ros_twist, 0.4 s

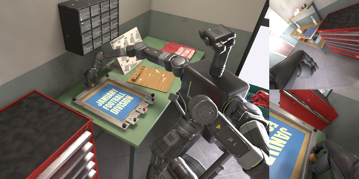R 424 -683 52, -1 0 -100, 97 25 -1, 32, tips 15 22 124, 24 67 126, 6 70 126, -10 40 66, -21 39 60. L 505 246 401, 0 0 -100, -100 0 0, 0, tips 13 -49 121, 21 -45 123, 5 -50 125, -12 -51 122, -28 -88 110. Base. Camera 780 520 975, -41 -67 -61, -87 49 5

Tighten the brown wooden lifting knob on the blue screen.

right_twist: {linear: {x: -0.001, y: 0.001, z: 0.002}, angular: {x: 0.02, y: -0.01, z: -1.13}}
right_gripper: {position: 0.011}
right_thumb: {thumb_x: 0.003, thumb_y: 0.052, thumb_z: -0.012}
right_index: {index_x: -0.004, index_y: -0.017, index_z: -0.006}
right_middle: {middle_x: -0.003, middle_y: -0.029, middle_z: -0.009}
right_ring: {ring_x: 0.000, ring_y: 0.000, ring_z: -0.008}
right_little: {little_x: 0.002, little_y: 0.000, little_z: -0.006}
left_twist: {linear: {x: -0.001, y: 0.000, z: 0.001}, angular: {x: 0.00, y: 0.00, z: 0.00}}
left_gripper: {position: 0.001}
left_thumb: {thumb_x: 0.000, thumb_y: 0.000, thumb_z: 0.000}
left_index: {index_x: 0.000, index_y: 0.000, index_z: 0.000}
left_middle: {middle_x: 0.000, middle_y: 0.000, middle_z: 0.000}
left_ring: {ring_x: 0.000, ring_y: 0.000, ring_z: 0.000}
left_little: {little_x: 0.000, little_y: 0.000, little_z: 0.000}
cmd_vel: {linear: {x: 0.000, y: 0.000}, angular: {z: 0.000}}
